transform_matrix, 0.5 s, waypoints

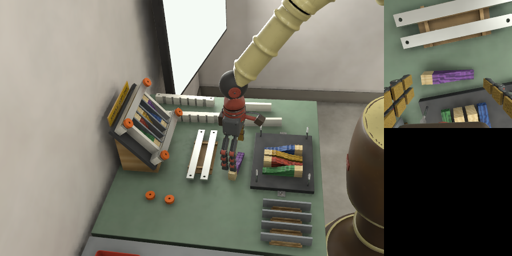R 576 112 60, 0 0 -100, -15 -99 0, 132. Base. Camera 451 1081 1022, 20 -73 -65, -98 -19 -8
matrix: 0.988 -0.152 -0.002 0.576 -0.152 -0.988 -0.002 0.112 -0.002 0.003 -1.000 0.060; gripper: 0.132
base: 0.000 0.000 0.000

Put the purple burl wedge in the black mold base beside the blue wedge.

matrix: 0.987 -0.162 0.001 0.576 -0.162 -0.987 0.001 0.111 0.000 -0.001 -1.000 0.007
